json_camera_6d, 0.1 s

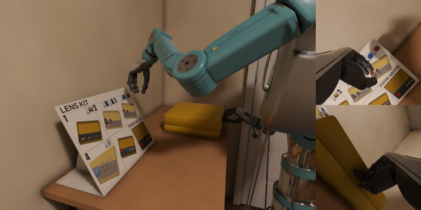R 387 72 1107, -66 26 70, -42 -90 -7, 4, tips 17 32 124, 21 52 126, 5 51 123. L -76 -63 816, 0 97 24, 86 13 -49, 18, tips 15 -30 124, 21 -63 125, 4 -64 125. Base. Camera 407, 0 -97 -24
{"right": {"position": [0.387, 0.072, 1.107], "rotation": [-0.618, 0.342, -0.708, -0.421, -0.904, -0.069], "gripper": 0.004, "thumb": [0.017, 0.032, 0.124], "index": [0.021, 0.052, 0.126], "middle": [0.005, 0.051, 0.123]}, "left": {"position": [-0.076, -0.063, 0.816], "rotation": [0.506, -0.208, 0.837, 0.862, 0.126, -0.490], "gripper": 0.018, "thumb": [0.015, -0.030, 0.124], "index": [0.021, -0.063, 0.125], "middle": [0.004, -0.064, 0.125]}, "base": [0.000, 0.000, 0.000]}

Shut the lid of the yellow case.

{"right": {"position": [0.385, 0.077, 1.110], "rotation": [-0.615, 0.345, -0.710, -0.440, -0.896, -0.054], "gripper": 0.000, "thumb": [0.016, 0.037, 0.123], "index": [0.020, 0.048, 0.124], "middle": [0.005, 0.050, 0.123]}, "left": {"position": [-0.076, -0.063, 0.817], "rotation": [0.506, -0.207, 0.837, 0.862, 0.125, -0.491], "gripper": 0.018, "thumb": [0.015, -0.030, 0.124], "index": [0.021, -0.063, 0.125], "middle": [0.004, -0.064, 0.125]}, "base": [0.000, 0.000, 0.000]}
